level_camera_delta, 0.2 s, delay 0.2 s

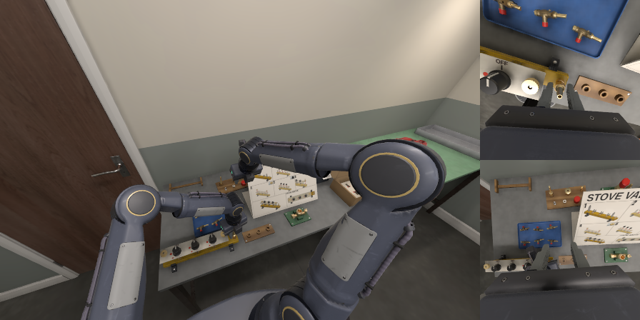R 9 486 474, -14 92 36, 94 0 35, 42. L -27 728 364, 0 100 -1, 85 1 53, 27. Base. Head -20 39. Camera 797, 0 63 78, 100 0 0

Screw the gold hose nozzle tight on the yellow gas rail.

R500500500 L500504500500411500500 B500500500 E500500
